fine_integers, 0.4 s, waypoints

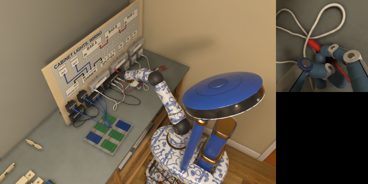R 560 -262 16, -15 -55 -82, 21 79 -57, 12, tips 0 28 101, 7 1 144, -7 1 145. Base. Camera -140 760 1360, 38 -54 -76, -82 -57 0
55998,-26226,1609,-3788,-28992,9140,1192,0,2825,10130,676,96,14447,-678,68,14455,0,0,0

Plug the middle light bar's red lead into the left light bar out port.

56971,-20542,6856,-6924,-29446,8867,1053,0,2819,10134,-553,-77,13758,608,-8,13812,11,-3,1
